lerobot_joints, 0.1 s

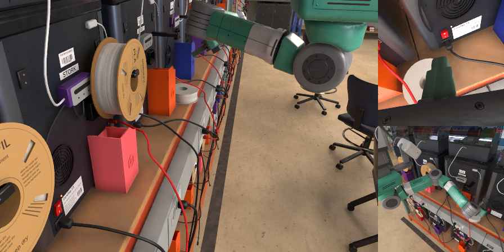R joints 21 101 101 93 -49 -92 76, 399 -519 1398, 78 -15 -60, -21 -98 -3, 0. Torso joints 462. Base. Camera 186 780 1748, 16 -87 -47, -98 -19 1
{"j1.pos": 20.6, "j2.pos": 100.8, "j3.pos": 101.1, "j4.pos": 93.1, "j5.pos": -48.9, "j6.pos": -91.7, "j7.pos": 76.5, "grip.pos": 0, "t1.pos": 462.3, "forward.pos": 0.0, "left.pos": 0.0, "turn_left.pos": 0.0}

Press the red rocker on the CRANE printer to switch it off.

{"j1.pos": 23.9, "j2.pos": 98.1, "j3.pos": 101.3, "j4.pos": 86.0, "j5.pos": -44.5, "j6.pos": -88.7, "j7.pos": 78.1, "grip.pos": 0, "t1.pos": 462.9, "forward.pos": 0.0, "left.pos": 0.2, "turn_left.pos": 0.0}
